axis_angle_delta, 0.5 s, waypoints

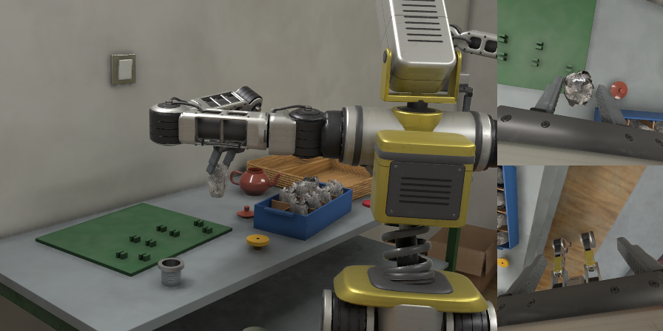R 384 -125 339, 0 0 -100, 0 -100 0, 110. L 360 447 182, 23 36 -90, 84 -54 0, 52. Base. Camera -1279 243 619, 96 7 -25, 8 -100 4

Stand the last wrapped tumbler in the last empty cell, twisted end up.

right position: 0.0 0.0 0.0
left position: 5.2 -14.9 -0.4; rotation: 0.01 0.08 -1.00 5.4; gripper: 4.6
base: 0.0 0.0 0.0
